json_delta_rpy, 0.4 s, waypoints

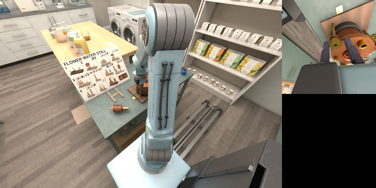R 383 -194 141, 0 -1 -100, 99 -14 0, 37. Base. Camera 0 134 643, 51 -43 -75, -65 -76 0

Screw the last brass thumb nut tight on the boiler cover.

{"arm": {"position": {"x": 2.8, "y": -11.7, "z": -0.3}, "rotation": {"roll": 0.0, "pitch": 0.0, "yaw": 43.6}}}
